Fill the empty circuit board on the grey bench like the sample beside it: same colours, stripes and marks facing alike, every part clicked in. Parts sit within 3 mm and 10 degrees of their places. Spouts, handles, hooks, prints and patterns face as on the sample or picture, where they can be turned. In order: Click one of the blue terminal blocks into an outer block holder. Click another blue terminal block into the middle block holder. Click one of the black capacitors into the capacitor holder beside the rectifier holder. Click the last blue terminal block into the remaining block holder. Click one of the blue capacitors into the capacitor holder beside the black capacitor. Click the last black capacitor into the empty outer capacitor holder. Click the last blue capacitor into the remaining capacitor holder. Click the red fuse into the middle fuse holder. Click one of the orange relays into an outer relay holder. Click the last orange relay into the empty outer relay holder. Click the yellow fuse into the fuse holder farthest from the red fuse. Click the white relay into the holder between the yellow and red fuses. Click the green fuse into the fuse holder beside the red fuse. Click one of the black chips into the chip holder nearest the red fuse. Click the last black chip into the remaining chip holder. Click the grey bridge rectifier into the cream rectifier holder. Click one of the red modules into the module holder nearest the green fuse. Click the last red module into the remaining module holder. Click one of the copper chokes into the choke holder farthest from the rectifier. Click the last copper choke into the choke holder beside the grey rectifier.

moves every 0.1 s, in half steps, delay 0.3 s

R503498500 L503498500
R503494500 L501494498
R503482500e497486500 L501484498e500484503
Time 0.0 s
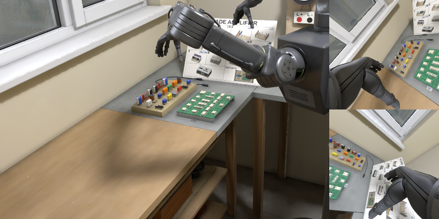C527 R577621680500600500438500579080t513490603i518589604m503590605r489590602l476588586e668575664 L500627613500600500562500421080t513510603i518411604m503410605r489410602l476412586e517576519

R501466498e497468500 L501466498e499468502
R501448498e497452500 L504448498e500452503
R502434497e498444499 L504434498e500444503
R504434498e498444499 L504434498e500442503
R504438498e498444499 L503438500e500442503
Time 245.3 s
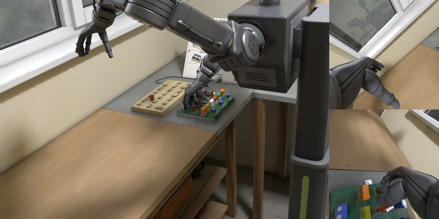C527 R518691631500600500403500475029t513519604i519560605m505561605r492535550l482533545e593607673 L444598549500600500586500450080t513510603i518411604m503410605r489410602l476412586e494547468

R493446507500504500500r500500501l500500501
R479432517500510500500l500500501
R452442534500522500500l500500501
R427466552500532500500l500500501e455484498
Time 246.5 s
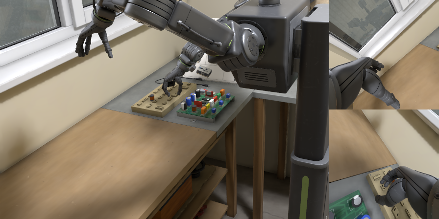C527 R495680647501600500400501508030t513518604i520560605m505561605r492534555l483533550e581603672 L444598549500600500586500450080t513510603i518411604m503410605r489410602l476412586e494547468

R427508552502534501500
R454514531
R479514517
R494508505502504501500
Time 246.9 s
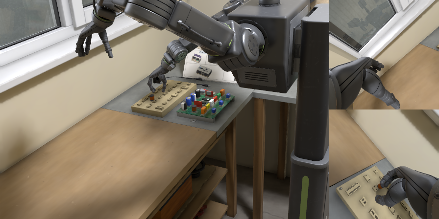C527 R479680659501600499405501532030t513518604i520560605m505561605r492534555l483533550e568604668 L444598549500600500586500450080t513510603i518411604m503410605r489410602l476412586e494547468

hold
R502500501
hold
hold
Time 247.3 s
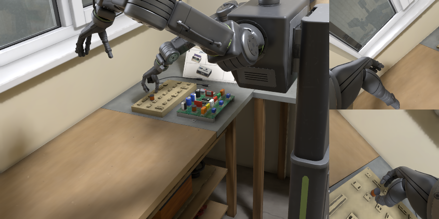C527 R473682663500600499409501540030t513518604i520560605m505561605r492534555l483533550e562606665 L444598549500600500586500450080t513510603i518411604m503410605r489410602l476412586e494547467

R503510500
R503518500
R503528500
R503532500
R503530500
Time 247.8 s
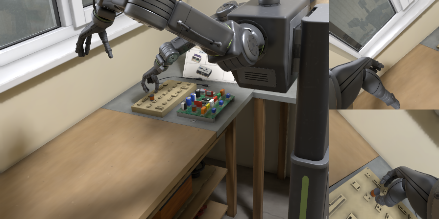C527 R473682663500600500409500541030t513518604i520560605m505561605r492534555l483533550e562606665 L444598549500600500586500450080t513510603i518411604m503410605r489410602l476412586e494547467

R501524498
hold
hold
hold
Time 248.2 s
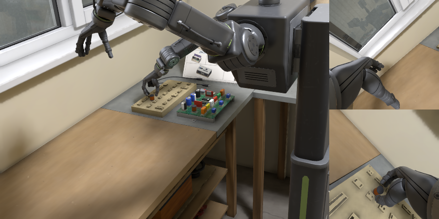C527 R473687663500600500409500541030t513518604i520560605m505561605r492534555l483533550e561609664 L444598549500600500586500450080t513510603i518411604m503410605r489410602l476412586e494547468

R503500500
hold
hold
Rt500505500i500495500m500495500
hold
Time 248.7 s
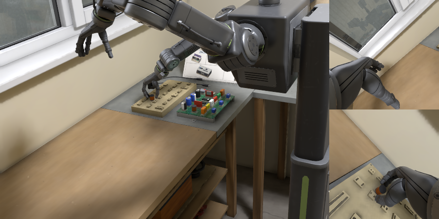C527 R473689663500600500409500541030t513518604i520560605m505561605r492534555l483533550e561610663 L444598549500600500586500450080t513510603i518411604m503410605r489410602l476412586e494547467

Ri500495500m500495500
R503498500t499504500i500495500m500495500
Rt499504500i500495500m500495500
Ri500495500m500495500
Rt500499500i500494500m500495500
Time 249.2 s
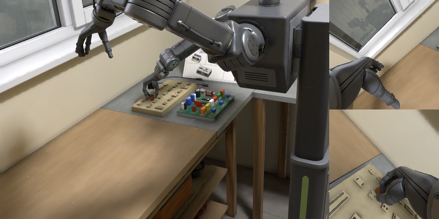C527 R473689663500600500409500541020t513522604i520556605m505556605r492534555l483533550e561610663 L444598549500600500586500450080t513510603i518411604m503410605r489410602l476412586e494547467

Rt501504499i499498499m500499499
Rt501509497i499497498m500498498r500500498l500500498
Rt501513497i499497498m500497498
R503490500t501511497r500500497l500500498
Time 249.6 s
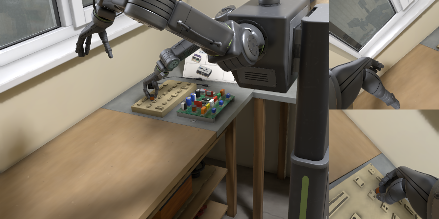C527 R473689663500600500409500541015t512524605i521551606m505551606r492534555l483533550e561610663 L444598549500600500586500450080t513510603i518411604m503410605r489410602l476412586e494547467

R503478500i499494498m500495498l500500498
R516458501r500500498
R541440504500498500500t501509498r500500498l500500498
R572440509500496500500e571458542
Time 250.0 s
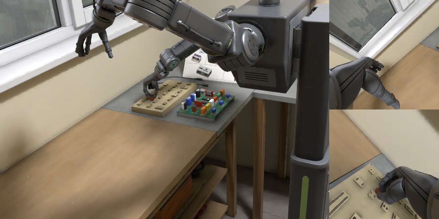C527 R473689663500600500409500541013t513526604i520552605m505552605r492534553l482533548e561610663 L444598549500600500586500450080t513510603i518411604m503410605r489410602l476412586e494547467

R601456512499494502500r499500498l500501498e593464545
R622476514500492500500e609470542
R633490515498492499500r500500498l500501498
R638496516498490499500
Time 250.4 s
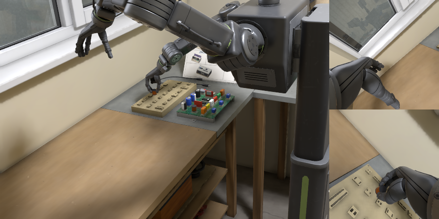C527 R477681664500600500408500540013t513526604i520551605m505552605r492534551l482533546e567606667 L443599549500600500586500450080t513510603i518411604m503410605r489410602l476412586e494547467

R638500516498490499500
R638500516498490499500i499495499r500501499l500501499
R639500514498490499500
R639500514498492499500
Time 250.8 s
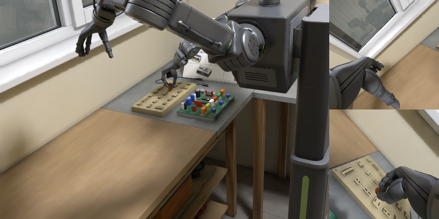C527 R497678666500600500407500536013t513526604i520551605m505552605r492534549l482534544e585602673 L444598549500600500586500450080t513510603i518411604m503410605r489410602l476412586e494547468

R639502514498492499500
R632514514500492500500r500501499
R623532513500492500500
R598544510
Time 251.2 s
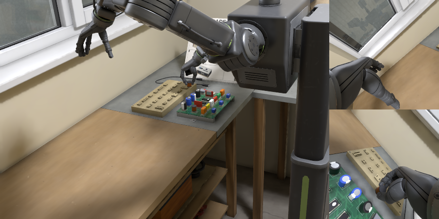C527 R518678669500600500405500531013t513526604i520551606m505552605r492535548l482535543e606600674 L444598549500600500586500450080t513510603i518411604m503410605r489410602l476412586e494547468

R564548506498496499500
R533540501
hold
hold
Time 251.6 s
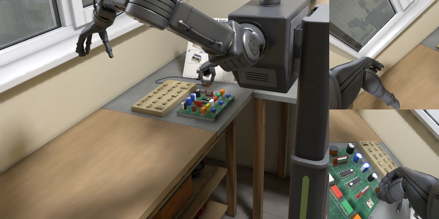C527 R538682671499600500404499528013t513526604i520551606m505552605r492536547l482535543e623597670 L444598549500600500586500450080t513510603i518411604m503410605r489410602l476412586e494547468

hold
hold
R503502500497500498500
R501506498493500495500
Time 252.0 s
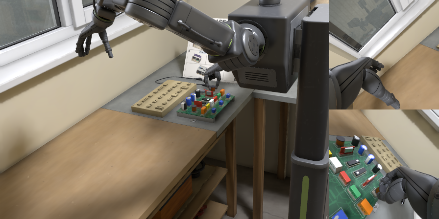C527 R542687671500600499404500527013t513526604i520551606m505552605r492536547l482535543e624598670 L444598549500600500586500450080t513510603i518411604m503410605r489410602l476412586e494547468

R501510498
R501512498
R502512497
R502512497
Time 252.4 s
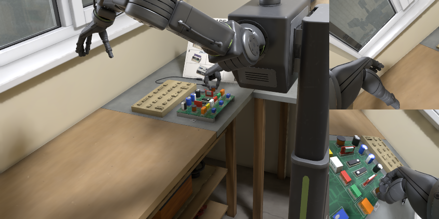C527 R542688671501600498404502527013t513526604i520551606m505552605r492536547l482535543e623598670 L444598549500600500586500450080t513510603i518411604m503410605r489410602l476412586e494547468

R501508498
hold
hold
hold
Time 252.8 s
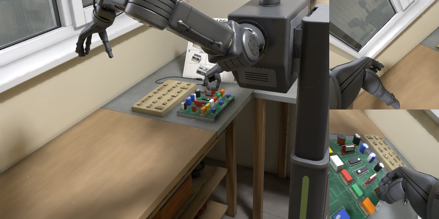C527 R542690671502600496404503527013t513526604i520552606m505552605r492536547l482535543e622599670 L444598549500600500586500450080t513510603i518411604m503410605r489410602l476412586e494547468

R503508500t501512496i499493498m500494498
R503514500t502521492i498489496m499490496r499500501
R503522500t503527488i497486494m499487494r499500500
R504528498i497486494
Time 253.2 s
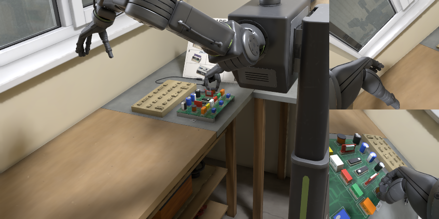C527 R542690671502600496404503527013t513526604i520551606m505552605r492536547l482535543e622599670 L444598549500600500586500450080t513510603i518411604m503410605r489410602l476412586e494547468

R503530500t503527487i497486494m500487494
hold
R504514501t504528488m500487495
R506500499
